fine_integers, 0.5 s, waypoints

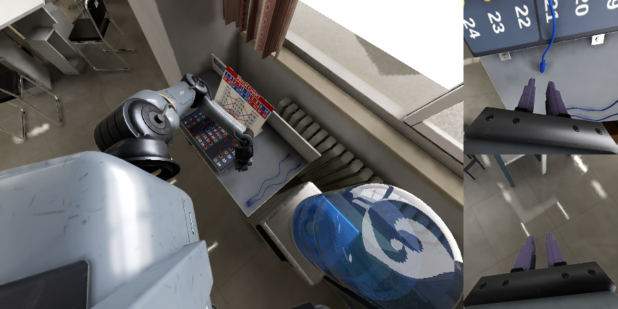R -278 33 820, -51 5 -86, -2 100 7, 24. L 301 281 868, 0 -7 -100, 100 3 0, 24. Base. Head 74 69. Camera 175 54 1744, 10 35 -93, 96 -27 0
-27805,3308,82026,443,-26020,-842,2378,30072,28147,86838,21505,22180,-784,2351,0,0,0,12929,11988

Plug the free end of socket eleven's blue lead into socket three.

-27786,3311,82008,443,-26020,-844,2378,29855,30558,82821,19214,21706,-2954,2352,11,30,-1,12928,11989
